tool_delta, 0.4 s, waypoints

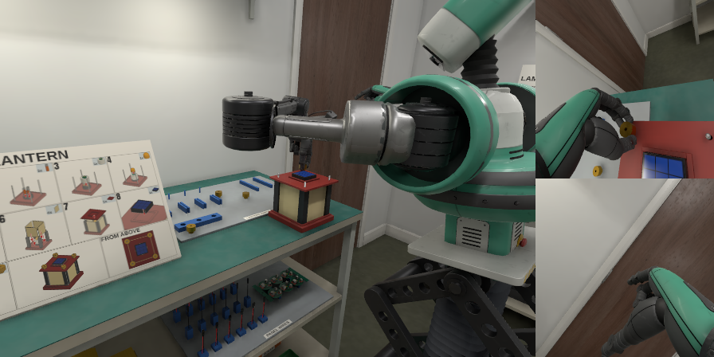R 400 87 1273, -40 76 51, -47 -65 60, 72, tips 16 -12 123, 15 106 123, 6 44 74, -10 40 66, -21 39 59. L 127 257 971, 1 100 -1, -31 -1 -95, 18, tips 16 -30 124, 24 -62 125, 6 -63 125, -10 -40 60, -21 -39 54. Base. Camera 416, 1 30 95, 100 -4 0

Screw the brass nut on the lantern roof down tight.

R500500500500500500499t500500500m500500500l500500500 L499499498500499594485t500485496i499507498m500507497r500499497l500499498 B500500500
